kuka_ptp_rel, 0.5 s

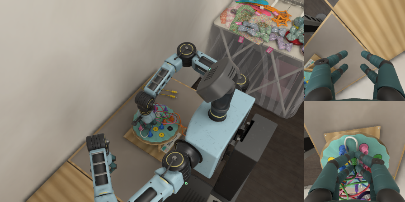R joints 94 12 -104 103 -88 81 -84, 374 13 163, -1 -7 -100, 99 -12 0, 0, tips 19 -5 132, 19 8 132, -19 10 131, -19 -9 132. L joints 76 88 -74 128 -89 92 87, 363 338 230, 0 0 -100, 68 73 0, 30, tips 18 23 131, 19 -23 131, -19 -23 131, -19 23 131. Torso joints 754. Base. Camera -99 628 1360, 36 -50 -79, -81 -59 0

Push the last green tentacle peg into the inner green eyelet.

R: PTP_REL {A1 -1.44, A2 0.52, A3 -0.89, A4 -0.08, A5 -1.61, A6 -2.12, A7 -0.25}
R: SET_thumb({thumb_x -1.0, thumb_y 7.3, thumb_z -4.1})
R: SET_index({index_x 0.0, index_y -13.9, index_z -7.0})
R: SET_middle({middle_x 0.0, middle_y -12.9, middle_z -6.6})
R: SET_ring({ring_x 0.0, ring_y 13.2, ring_z -7.5})
L: PTP_REL {A1 -0.01, A2 -0.20, A3 -0.02, A4 -0.25, A5 -0.02, A6 0.05, A7 -0.05}
